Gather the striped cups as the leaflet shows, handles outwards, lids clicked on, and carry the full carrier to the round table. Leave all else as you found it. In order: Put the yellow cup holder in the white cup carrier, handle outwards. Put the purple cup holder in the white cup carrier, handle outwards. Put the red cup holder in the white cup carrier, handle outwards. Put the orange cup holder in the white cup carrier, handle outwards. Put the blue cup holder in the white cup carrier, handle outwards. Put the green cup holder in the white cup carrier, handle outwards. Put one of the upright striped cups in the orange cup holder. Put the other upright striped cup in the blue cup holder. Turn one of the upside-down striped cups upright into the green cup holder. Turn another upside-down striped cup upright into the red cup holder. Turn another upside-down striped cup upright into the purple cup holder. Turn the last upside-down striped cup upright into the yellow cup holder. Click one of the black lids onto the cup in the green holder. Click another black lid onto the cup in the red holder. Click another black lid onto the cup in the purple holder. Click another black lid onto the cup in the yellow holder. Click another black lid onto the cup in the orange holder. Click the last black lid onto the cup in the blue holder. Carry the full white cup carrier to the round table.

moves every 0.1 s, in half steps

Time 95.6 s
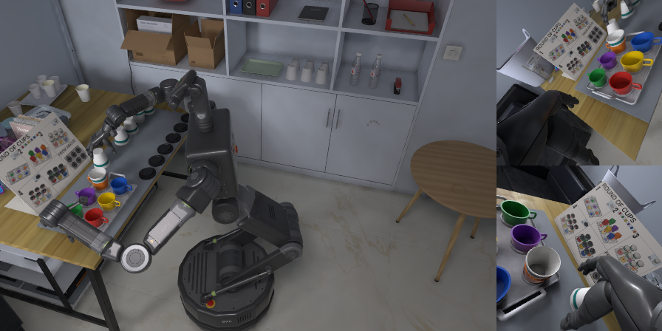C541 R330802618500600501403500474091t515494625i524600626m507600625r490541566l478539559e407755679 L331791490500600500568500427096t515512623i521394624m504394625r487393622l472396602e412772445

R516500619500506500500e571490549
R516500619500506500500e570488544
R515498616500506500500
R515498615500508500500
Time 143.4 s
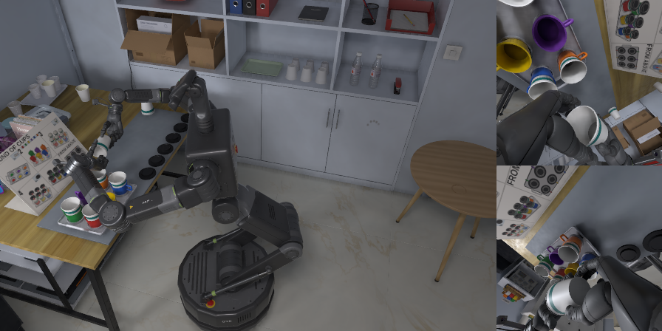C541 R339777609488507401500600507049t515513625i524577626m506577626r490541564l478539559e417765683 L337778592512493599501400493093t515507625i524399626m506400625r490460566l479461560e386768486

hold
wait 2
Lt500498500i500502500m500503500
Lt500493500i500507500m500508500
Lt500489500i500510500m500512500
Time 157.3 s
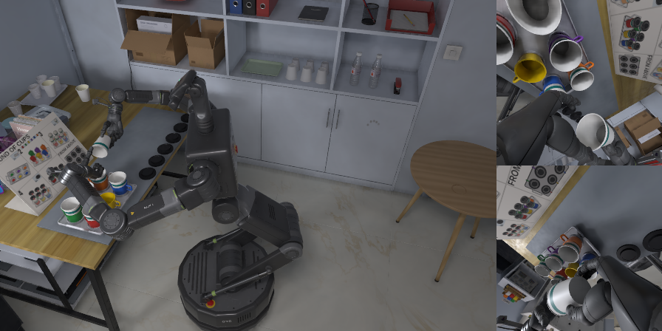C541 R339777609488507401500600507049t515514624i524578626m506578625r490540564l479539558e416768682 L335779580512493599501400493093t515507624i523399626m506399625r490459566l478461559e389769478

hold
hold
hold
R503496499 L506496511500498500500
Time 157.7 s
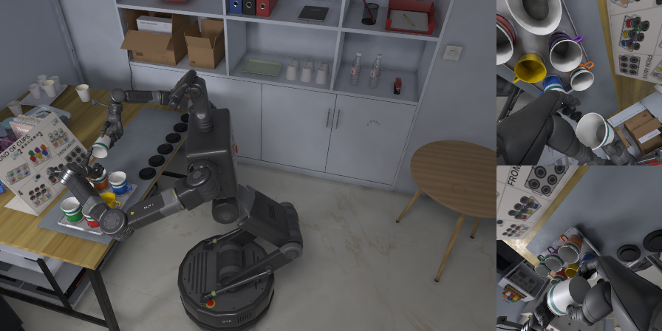C541 R339777609488507401500600507049t515514624i524578626m506578625r490540564l479539558e416768682 L335779580512493599501400493093t515507624i523399626m506399625r490459566l478461559e389769478

L510496524500496500500
L514496540500496500500
L512496548500496500500
L509494545
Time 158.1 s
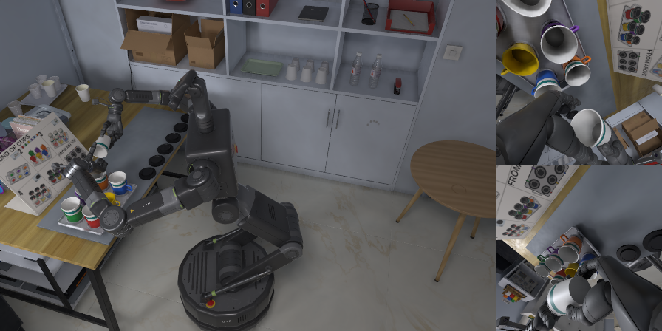C541 R339777609488507401500600507049t515514624i524578626m506578625r490540564l479539558e416768682 L337779589510493599501400493093t515507624i523399626m506399625r490459566l478461559e388769482

L507494531
L503496514
L503498503
hold
hold
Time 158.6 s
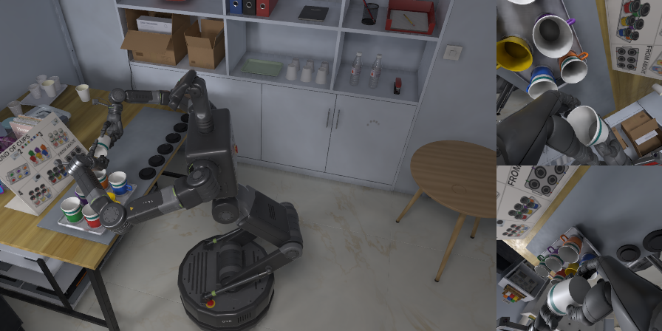C541 R339777609488507401500600507049t515514624i524578626m506578625r490540564l479539558e416768682 L338778592509493599501400493093t515507624i523399626m506399625r490459566l478461559e387769485

R503498499
Lt500495500i500503499m500506500
Lt500490500i500509499m500512500
Lt500489499i500510499m500512500
Lt500492499i501504500m500505500
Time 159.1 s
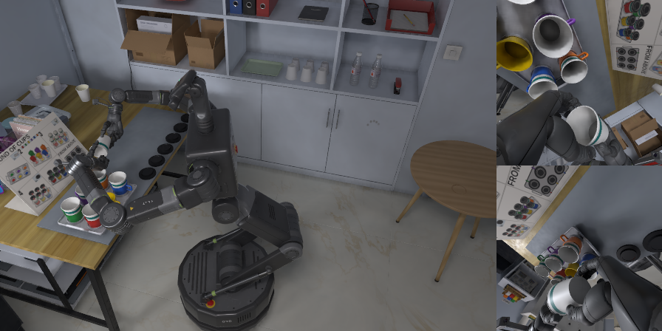C541 R339777609488507401500600507049t515514624i524578626m506578625r490540564l479539558e416768682 L338778592509493599501400493071t515496624i523409625m506411625r490459566l478461559e387769485

Lt500496500i501505500m500502500
Lt500494500i500506500m500504500l501500500
Lt500487500i499509500m500508499r500500497l501500498
Lt499500500i500500501m500500501r500501500l501500501
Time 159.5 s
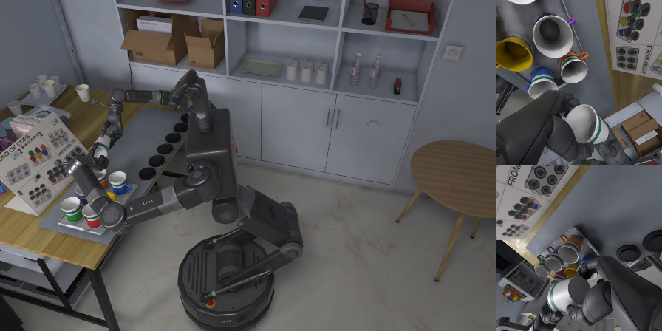C541 R339777609488507401500600507049t515514624i524578626m506578625r490540564l479539558e416768682 L338778592509493599501400493062t515491624i524414625m506415625r490459565l479461559e387769485

Rr500500501 Lt500503500i500498500m500498500
Lm500497500
Lm500499500
Rm500499500
Rt500501500
Rt500499500i500501500m500501500
Rt500498500i500502500m500502500
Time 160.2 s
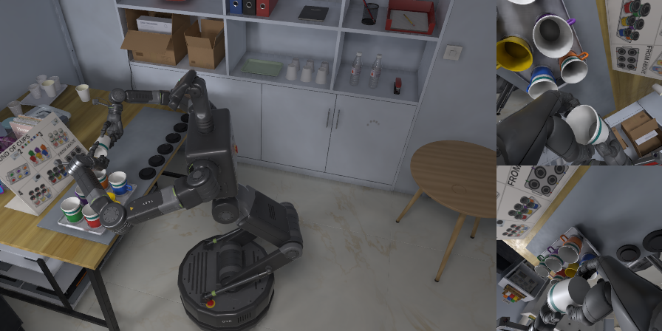C541 R339777609488507401500600507050t515513624i524578626m506578625r490540565l479539558e416768682 L338778592509493599501400493067t515494624i524412625m506412625r490460566l479461560e387769485

Rt500498500i500503500m500503500
Rt500497500i500503500m500503500
Rt500494500i500506500m500506500
Rt500490500i500511500m500511500l500500501
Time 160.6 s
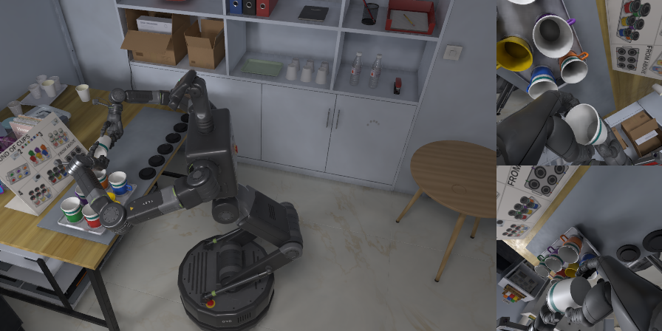C541 R339777609488507401500600507060t515508624i524584626m506584626r490540565l479539558e416768682 L338778592509493599501400493067t515494624i524412625m506412625r490460566l479461560e387769485

Rt500490500i500511500m500511500 Lt500499500i500501500
Rr500500501
hold
hold
R502498501 L502498494
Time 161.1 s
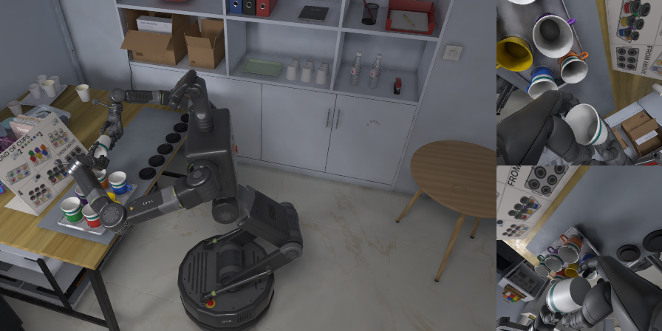C541 R339777609488507401500600507078t515500624i524593626m506593626r490540566l478539559e416768682 L338778592509493599501400493067t515494624i524412625m506412625r490460566l479461560e387769485

R505496515 L501498481
R507496531 L499500465497500501500
R511496548504490502500 L498500452488506502500
R515498554509478499500 L498498447477514503500i500501501
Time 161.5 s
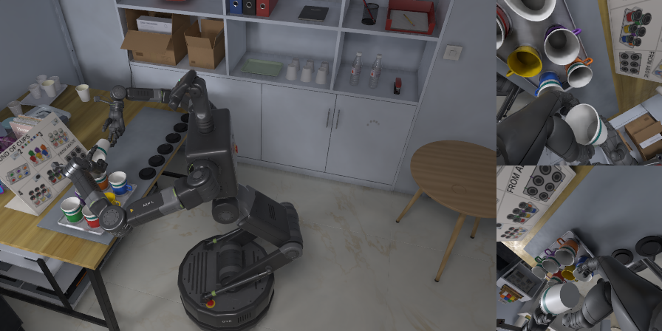C541 R340777616492509401499600509078t515500624i524593626m506593626r490540566l478539559e418767684 L337779585512498599502400498067t515494624i524412625m506412625r490460566l479461560e387768481

R514502540515466500500 L499496454465522505500
R513508521519456501500 L503496467458526508500
R512510503523450503500e445486466 L506496474454528511500i500502500
R513510495522448505500 L507496477455528514500t500498501
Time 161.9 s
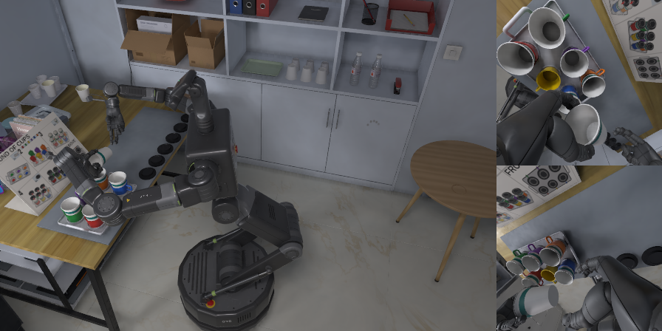C541 R344780621521522405493598521078t515500624i524593626m506593626r490540566l478539559e411765679 L338780578528527592510404526067t515494624i524413626m506412625r490460566l479461560e384757485

R513508490521450507500 L507494479456528517500
R514510488520450508500e458474472 L508496480456528518500
R513510490520450510500e463460478 L508496480457528519500t501496500i500500499m500502500l500500499e493440538
R515510491519450512500e468454483 L508496480459528522500t501488499i499504500m500506499r500499498l500500498
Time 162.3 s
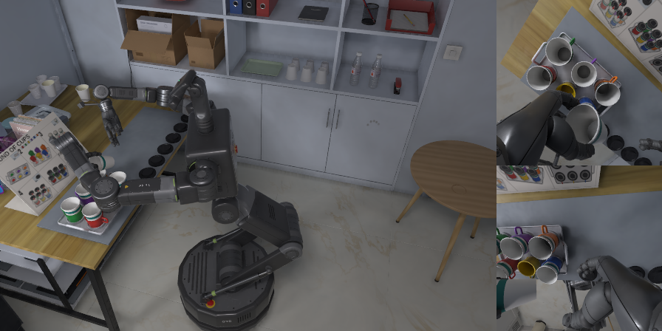C541 R347783620551536422479593529078t515500624i524593626m506593626r490540566l478539559e403760674 L340781573539557572529418549065t515493625i524412625m506413625r490460566l479461559e382745492

R515510489518450514500e475462483 L508496480460528524500t501479498i499509500m500510498r500500497l500500497
R516510487517450516500e478462485 L510496480461528527500i499511500m500510498r500500497
R516512487515450515500e484464487 L510498480463526528500t500488499i500506500m500507499r500500497l501500497
R518510488513452516500e484474487 L512498481464526529500t500493500i500503500m500504500r500500497
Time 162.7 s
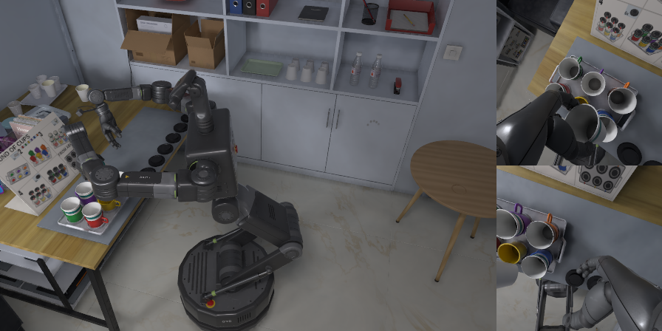C541 R350785619568548444462588529078t515500624i524593626m506593626r490540566l478539559e398752671 L341781569538578550549437560060t515490625i523414626m506415625r491460562l479461556e382736496

R517512490512450518500e492482492 L512500481465528531500t500497500i500501500m500502500r500500497l500500498
R517512490509450519500e495482496 L512498481467528532500t500499500i500500501m500501500r500500497l500500498
R518510488509450521500e498482499 L513500479468528535500t499500500i500499500m500500501r499499498l500499498
R521510487507452520500e500488500 L515500480470526535500t499501500r499498500l500499499
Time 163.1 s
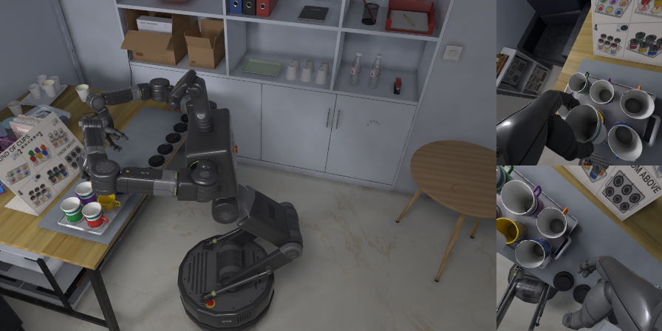C541 R354789618575562478440578515078t515500624i524593626m506593626r490540566l478539559e397748670 L342783564523595519575470559062t515491625i524413626m506414626r490460559l479460553e383730497

R522512488504450521500e503496503 L515504478472526536500t500499500i500502499m500502500l500500501
R522512489502450520500 L515508480477526536500t500499500r500499503l500500502
R521512491502450522500 L513532484481522529500i500501500r500500503l500501503
R521510491500452522500 L509552489487514521500t500499500r500501503
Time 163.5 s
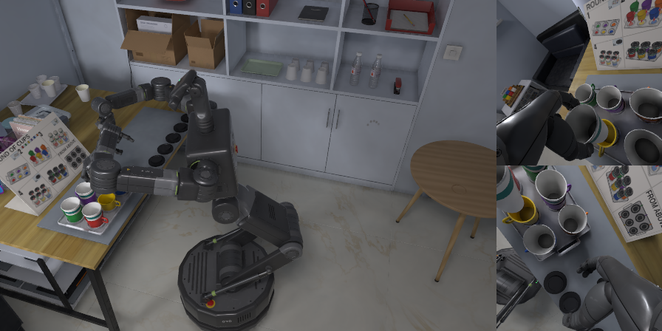C541 R358793618568573505427568493078t515500624i524593626m506593626r490540566l478539559e398748671 L344787560503600502588497548062t514491625i524414625m506415625r490459562l478460556e384726495

R522512489498452521500 L505556493494506510500m500501500
R524512490496452520500 L503542497r500500502l501500501
R523512492492450520500 L501520498t501499500l501500501
R525510493492450520500 Lr500500501
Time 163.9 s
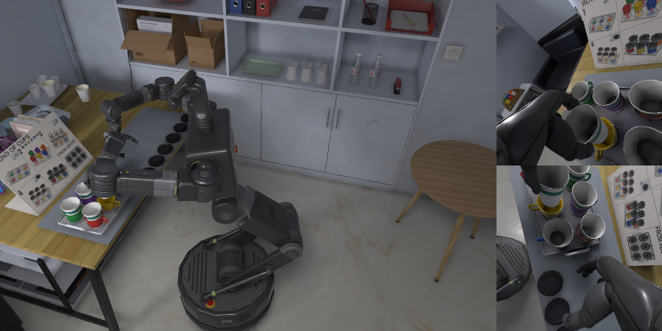C541 R361796617552582523426557464078t515500624i524593626m506593626r490540566l478539559e402749675 L344795559500600500588500547063t515492625i524414625m506415625r490459564l479461557e383731495

R525512493491450518500 Ll500500501
R525512493489452517500 Lt500499500
R524512495487450516500 Lr500500501
R526512495485450515500
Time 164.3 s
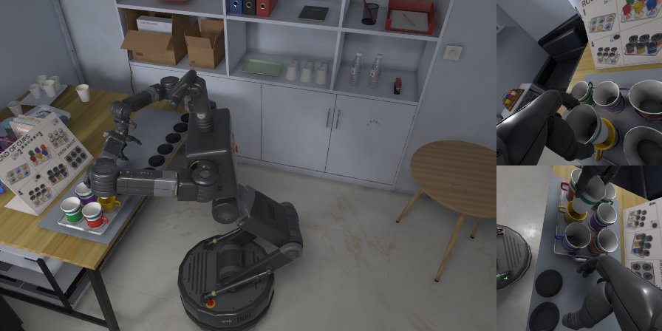C541 R365799616534589531435546439078t515500624i524593626m506593626r490540566l478539559e408752680 L344795559500600500588500547063t515492625i524414625m506415625r490459564l478461558e383731495

R526514495484450513500 Li500499500
R523514497482452512500
R523512497482452512500 Li500501500
R523512497481450509500 Li500501500
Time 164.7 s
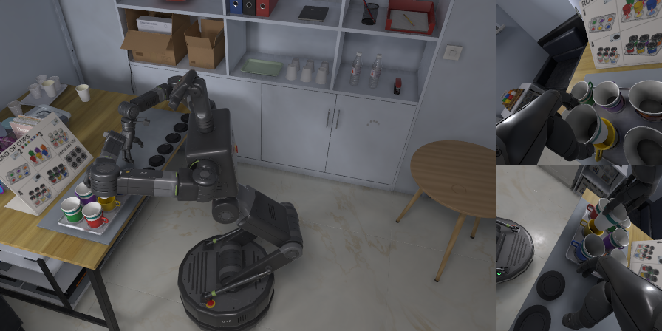C541 R369802616515595528457532415078t515500624i524593626m506593626r490540566l478539559e416754685 L344795559500600500588500547063t515492625i524413625m506415625r490459565l479461558e383731495

R522512498480450507500
R522514498480450507500
R520514498479450504500
R520514498480450502500
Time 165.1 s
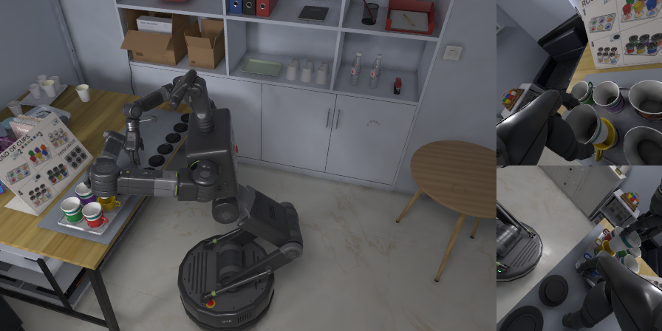C541 R373806615502599516493516402078t515500624i524593626m506593626r490540566l478539559e422755688 L344795559500600500588500547063t515492625i524413625m506415625r490459565l479461558e383731495

R520514499478452500500
R520520499479452498500
R518528499482456497500
R514536497486464498500
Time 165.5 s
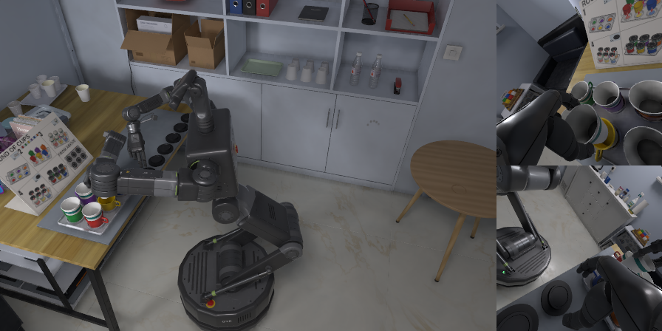C541 R376811615500600503524502403078t515500624i524593626m506593626r490540566l478539559e423758688 L344795559500600500588500547063t515492625i524413625m506415625r490459565l479461558e383731495

R509538499492478499500
R504534500e495506496
R503520499
hold
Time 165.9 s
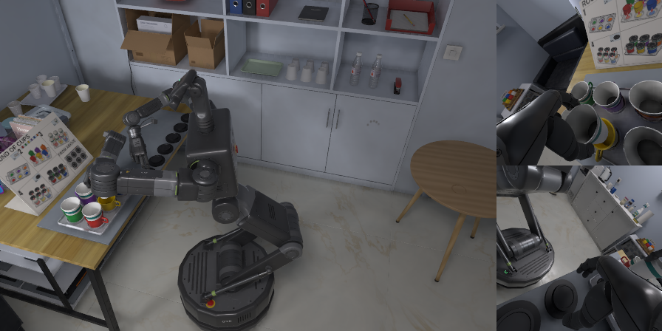C541 R377817615500600500531500405078t515500624i524593626m506593626r490540566l478539559e422760687 L344795559500600500588500547063t515492625i524413625m506415625r490459565l479461558e383730495

hold
R501498498
hold
R501506498t500502501 L503508497
R503518499t501508501i499498500m500497500r500500499l500500499 L503524497
R502534501t500502500i500499500m500498500r499500500l501500500 L504540495501500503500
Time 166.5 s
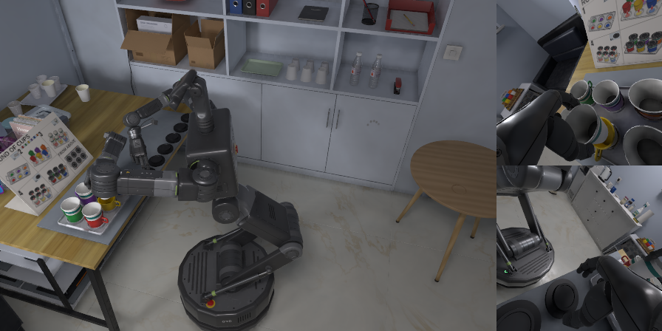C541 R376819615500600500531500405075t515502625i524593626m506593626r490540566l478539559e422761687 L344797559500600500588500547063t515492625i524413625m506415625r490459565l479461558e383732495

R502546501t500504500i500498500m500497500 L503548497
R502548501t500513499i500493500m500492499r500501498l500500498 L504550495e496524505
R502540501t500498500i500499500m500501500r501500500l500500501 L503548497
R503524499m500503500r500500501l500500501 L503542499
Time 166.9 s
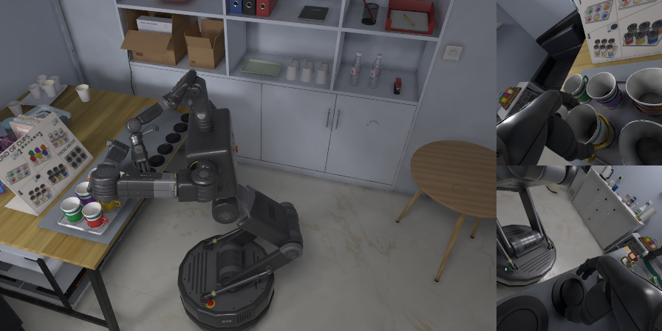C541 R376827615501600500531500405061t515511625i524588626m506587625r490540565l479539558e422764686 L344806559499600500588501547063t515492625i524413625m506415625r490459565l479461558e382737495

L503538499
L501526498
hold
L503500499
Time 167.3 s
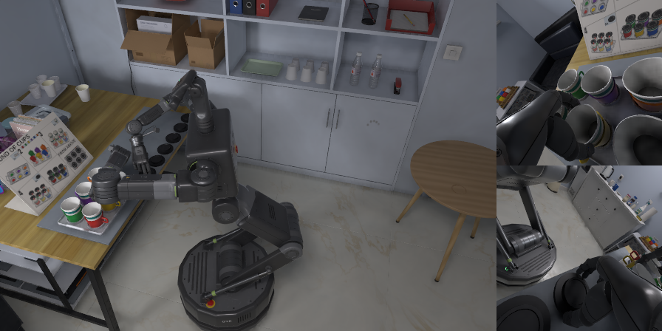C541 R377829615500600500531500405073t515503625i524591626m506591625r490540566l479539560e422764686 L344813559499600500588501547063t515492625i524413625m506415625r490459565l479461558e382741496

hold
hold
Rt500501500i500498500m500497500 Lt500499500m500501500
Rt500506500i500493500m500492500 Lm500501500
Rt500510500i500489500m500489500 Lt500501500i500499500m500499500
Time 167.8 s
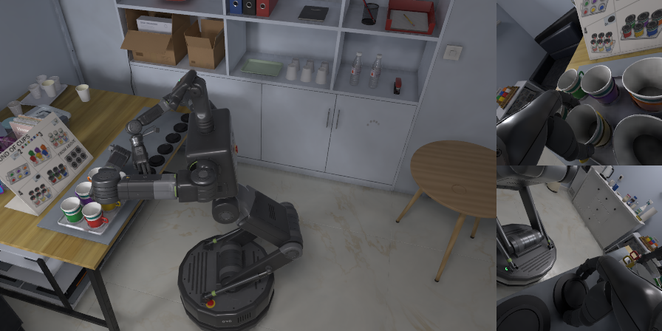C541 R377829615500600500531500405069t515504625i524588626m506588625r490540566l479539560e422764686 L344813559499600500588501547064t515493625i524413625m506415626r490459565l479461558e382741496

Rt500510500i500496500m500495500 Li500498500m500498500
Rt500497500i500496500m500501500 Lt500502500i500497500m500497500
Rt501512499i499492499m500492499r500500499l500500499 Lt500503500i500497500m500497500
Rt502528495i499484498m500484497r500500497l501500497 Lt500506500i500495500m500494500
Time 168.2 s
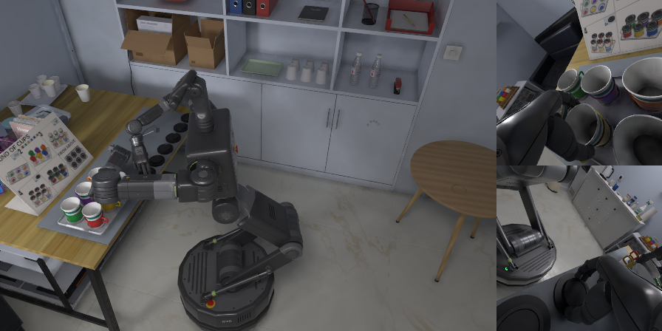C541 R377829615500600500531500405052t515512625i524579625m506580625r490540566l478539559e422764686 L344813559499600500588501547070t515495625i524410625m506411626r490459565l479461558e382741496

Rt503541489i498480496m500479494 Lt500511500i500490500m500489500r500500501l500500501
Rt502533492i498484497m500485496r500500497l501501497 Lt500511500i500491500m500489500
Rt501526495i498485498r500500497 Li500494500
Rt501517497i499489499m500489498l500500498
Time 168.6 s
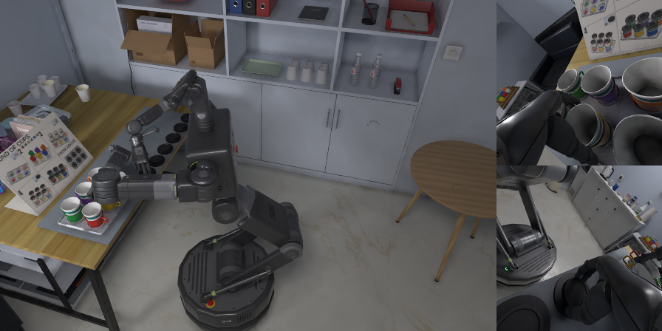C541 R377829615500600500531500405050t515514625i524578625m506579625r490540562l479540556e422764686 L344813559499600500588501547092t515507625i524400625m506400626r490459566l478461559e382741496

Rt500512498i499492499m500491499r500500497l500500498
R501496498t500510499i499494499m500494499l500500498 L501496498
R501482498t500508499i499496499m500496499r500501497l500501498 L501482498
R499464497t500506500i499497500m500497500l500501498 L502464494
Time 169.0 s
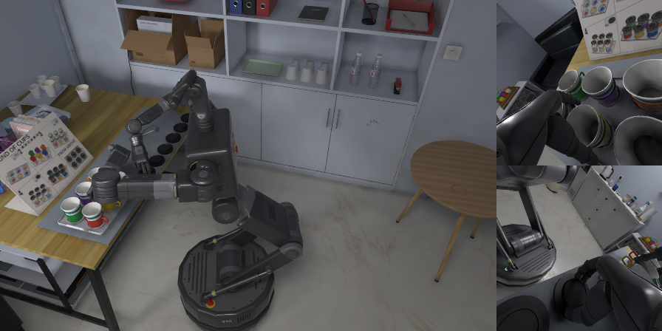C541 R376827615500600500531500405052t515511624i524578625m506578625r490541558l478541553e422764686 L344811559499600500588501547093t515507624i524399626m506399626r490459566l478461559e382740496

R492440488500504500500t500505500i500498500r500502499l500500499 L505448478500492500500
R483424478500510500500t500504500m500498500r500501501l501500501 L505442457503482499500e508464471
R469410465500514500500t500504500r500500503l501499503 L505450426503468497500e512468451
R459406457500518500500t500503500r500499503 L505466400503458497500e514480439
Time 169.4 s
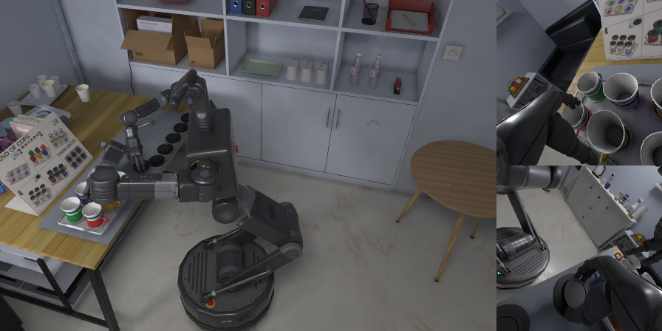C541 R372812610500600500524500403053t515510624i524578625m506579626r490541560l479540554e419761686 L345801548500600502580499560093t515507624i524399626m506399626r490459566l478461559e383734489

R448416444500524500500i499498500r500499503l500499503 L508482386504452495500e518496425
R438432435500528500500r500500502 L507488384504450495500e522496427
R430454428500532500500t500505500 L509488385506450496500
R426472424500536500500t500506500 L509488385505452498500
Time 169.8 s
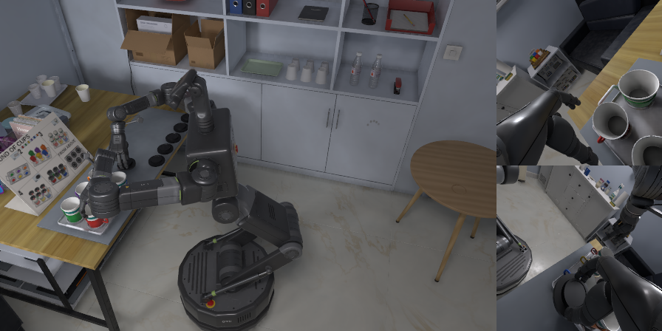C541 R358800597501600500503500400053t515510625i524578626m506579626r490541562l479539557e408758678 L346798525501600506555495584093t515507624i524399626m506399626r490459566l478461559e388733474

R423486420499538502500l500500499e434496445 L510490383505450498500
R421490420501536503500r500500499e436492441 L509488385505450498500e536500433
R421494420501536503500t500505500e439494434 L508488386505450498500e540498434
R420494417499538502500t500504500e441494428 L509486385505450498500e544498436
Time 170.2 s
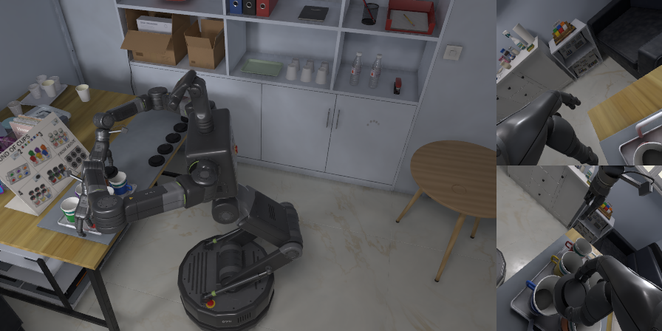C541 R342798581501600500478500402053t515510625i524578626m506579626r490541562l478539556e395758666 L347797502499599510523490597093t515507624i524399626m506399626r490459566l478461559e396733459

R421496420499538502500l501500501 L511490385504452500500e545502439
R419496419501538503500 L510488383504450500500
R419494419501538503500t501507499i500497499m501497499l501500500 L509486385506450500500
R421496420501536503500 L510488387506452502500
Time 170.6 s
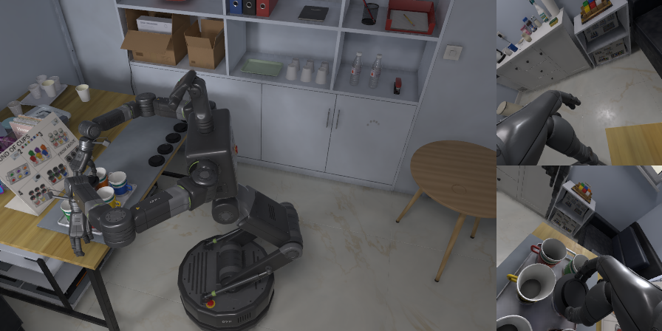C541 R328798566501600500456501410053t515510625i524578625m506579626r490541562l479539556e384756650 L349795482496599513493486599093t515507624i524399626m506399626r490459566l478461559e405734447

R420496421499538502500r500500499l500501499 L510488387506450502500
R422494422499536502500t500505500i499497500 L510488387504450502500e541500465
R427496431501534503500t500504500 L510488387504450502500
R438498440501528503500i499498500 L509486389503452503500
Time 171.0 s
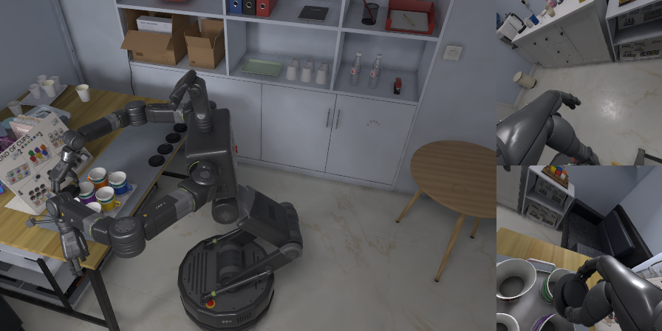C541 R310797549501600500433501425053t515510624i524578625m507578625r490541561l479540555e377753628 L350793456489598515456482588093t515507624i524399626m506399626r490459566l478461559e414735439

R453498457500522504500m500498500r500500501 L511488390504450506500
R468498472500516504500i500498500l500499501 L509486389504450506500
R485498489t500505500m500497500 L510486392502450505500
Ri500497500 L509486394502452505500e509496493
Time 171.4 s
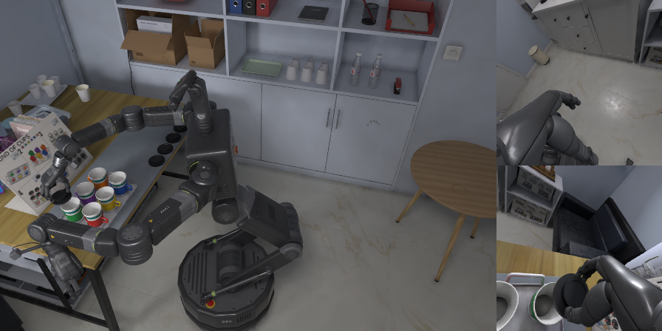C541 R304797543500600500427500432053t515510624i524578625m507579626r490541562l478540556e376752617 L352791435481597513432478570093t515507624i524399626m506399626r490459566l478461559e420737434

L509488404500456504500
Rt500504500i499498500m500498499 L507488414500462504500
R501498503 L507492436500472504500
Rt500504500r500500501 L505494457499480502500
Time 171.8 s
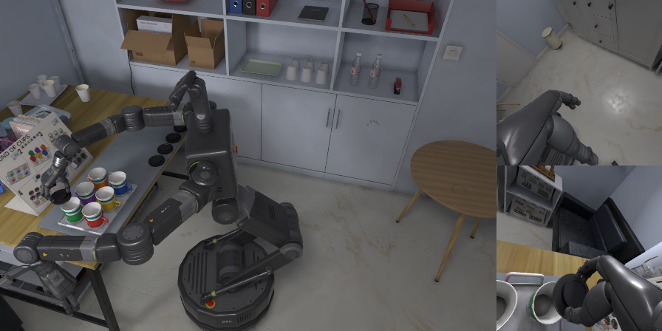C541 R304797543499600501427500432053t515510624i524578626m506578625r490541562l478539556e376752617 L353789416475597508416474547093t515507624i524399626m506399626r490459566l478461559e421737434

Rm500498500 L504496480499490502500
Rt500506500
Ri500497500r500500499
hold
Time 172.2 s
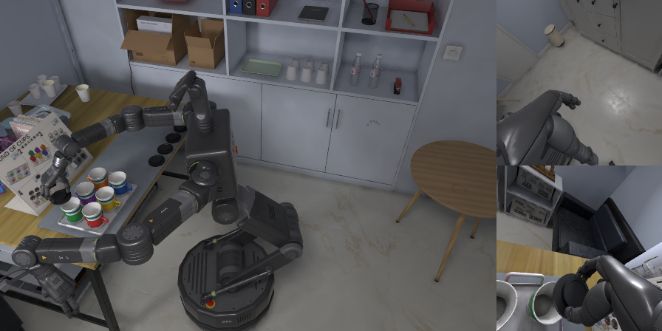C541 R304797543500600500427500432053t515510624i524578626m506579626r490541562l478539556e376752617 L353789415475596507415474545093t515507624i524399626m506399626r490459566l478461559e421737434

Rt500505500
Rt500504500i500498499
hold
R502496505t500503500r500500501 L502496505
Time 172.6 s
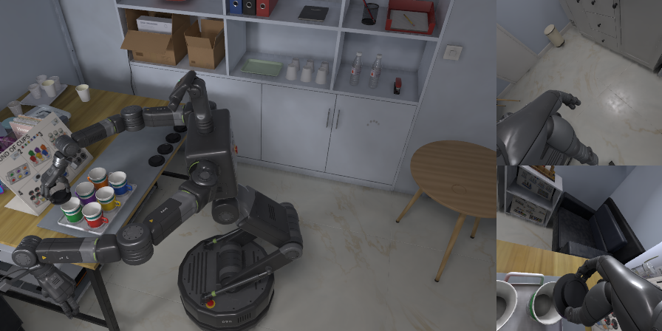C541 R304797543500600501427500432053t515510624i524578625m506579626r490541562l478539556e376752617 L353789415475596507415474545093t515507624i524399626m506399626r490459566l478461559e421737434

Rt500505500
Rt500508500i499497500m500497499r499500500
Rm500496499r500501498l500501499
Ri499496500l501501498
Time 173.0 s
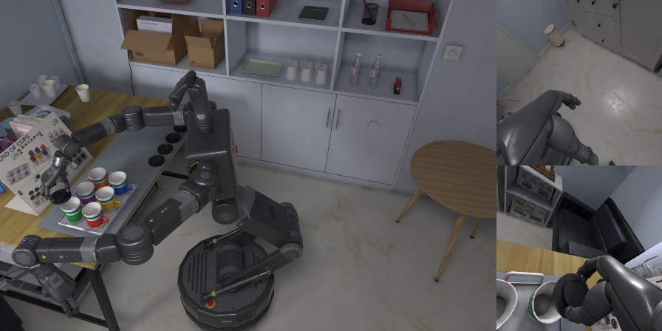C541 R304797544500600501427500432052t515511625i524578625m506579625r490541561l478540556e376752617 L353789415475596507415474545093t515507624i524399626m506399626r490459566l478461559e421737434

Rt500507500r500501498
R508500501t500506500i500497500m500497500
R517506501t500505500
R530514500t500506500e501502518
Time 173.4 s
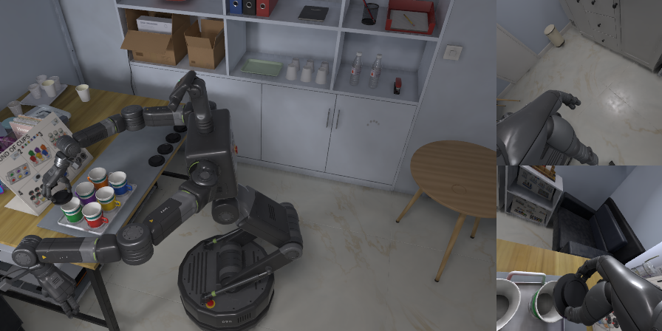C541 R305797544499600501427500432053t515510625i524578625m506579626r490542560l479540554e376752618 L353789415475596507415474545093t515507624i524399626m506399626r490459566l478461559e421737434

R540520497498500499500m500497499
R536522497
R522526498
R508522501t500508499
